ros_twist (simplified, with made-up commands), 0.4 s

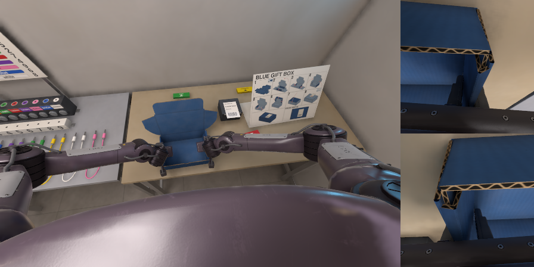R 477 -84 25, 51 2 -86, -7 100 -1, 24. L 465 150 34, 51 10 -85, -4 100 9, 13. Base. Camera 120 -7 776, 49 -6 -87, -13 -99 0

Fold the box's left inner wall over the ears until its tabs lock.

right_twist: {linear: {x: -0.001, y: 0.000, z: 0.001}, angular: {x: 0.00, y: 0.00, z: 0.00}}
right_gripper: {position: 0.024}
left_twist: {linear: {x: -0.002, y: 0.000, z: -0.018}, angular: {x: 0.00, y: -0.01, z: -0.01}}
left_gripper: {position: 0.008}
cmd_vel: {linear: {x: 0.000, y: 0.000}, angular: {z: 0.000}}
